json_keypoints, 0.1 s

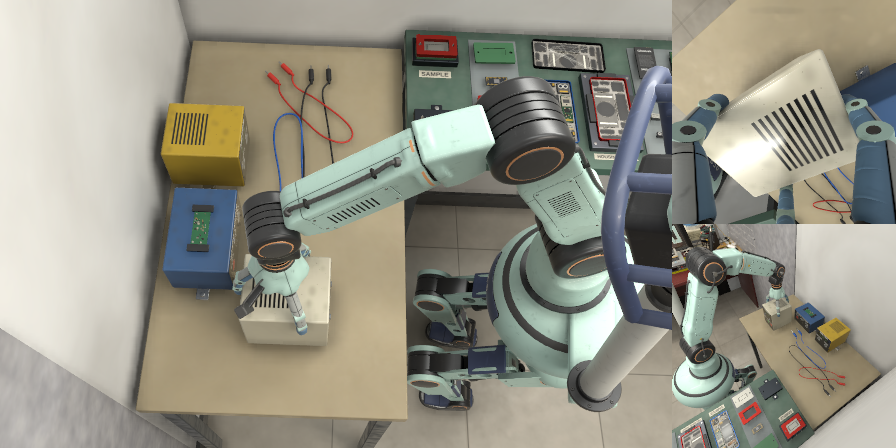R 444 153 936, -1 2 -100, 59 -81 -2, 131, tips 0 -75 147, 63 36 148, -61 40 148. Base. Camera 324 507 1995, 4 -42 -91, -99 -15 3
{"arm": {"points": [445.0, 150.4, 1056.2, 399.0, 213.9, 937.9, 488.1, 91.5, 934.5], "thumb": [0.0, -75.3, 147.2], "index": [63.2, 35.9, 148.5], "middle": [-61.4, 39.9, 148.2]}, "base": [0.0, 0.0, 0.000]}

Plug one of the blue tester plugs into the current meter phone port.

{"arm": {"points": [437.6, 162.9, 1062.9, 396.7, 221.0, 944.6, 476.7, 110.5, 941.3], "thumb": [0.0, -45.4, 151.2], "index": [16.4, 10.2, 147.9], "middle": [-13.4, 7.8, 146.3]}, "base": [0.0, 0.1, 0.000]}
